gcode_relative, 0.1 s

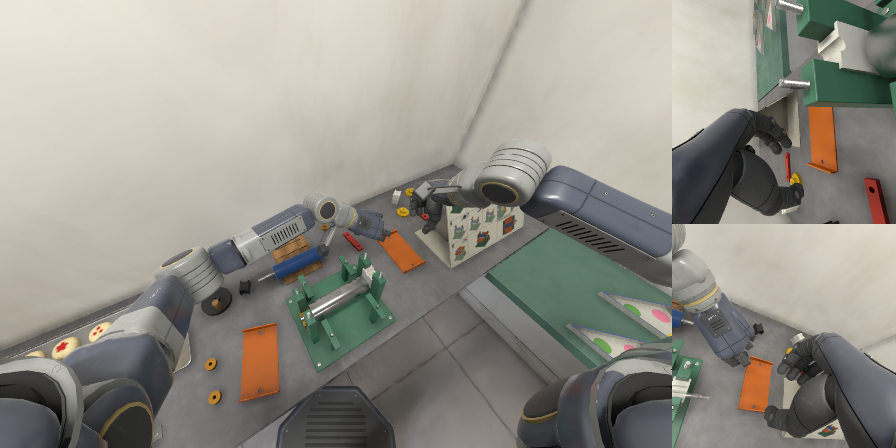R 472 -200 1143, 0 0 -100, 98 17 0, 41, tips 15 19 124, 21 74 125, 4 75 125, -12 75 122, -27 77 109. L 566 -110 983, 57 -22 -79, 37 93 0, 44, tips 15 -17 124, 24 -76 125, 6 -77 125, -10 -40 66, -21 -39 59. Base. Head 0 48. Camera 114 -1 1530, 67 0 -75, 0 -100 0

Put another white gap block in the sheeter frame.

T1 G91 G1 X0.0 Y0.0 Z0.0 A0.0 B0.0 C0.0 S40.8
T2 G91 G1 X0.1 Y-0.1 Z-10.6 A0.0 B0.0 C0.0 S43.7
